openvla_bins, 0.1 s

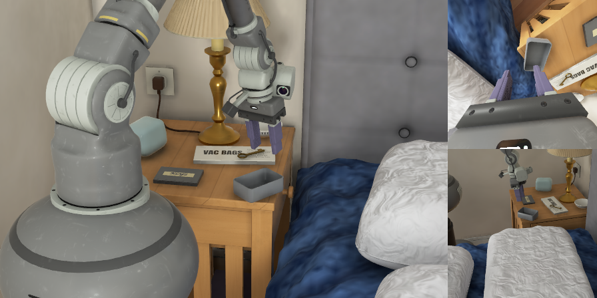R 94 -10 1668, 15 85 51, -80 -21 57, 46. Camera 1452, -1 -91 -42

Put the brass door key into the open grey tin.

123 126 146 130 137 128 126
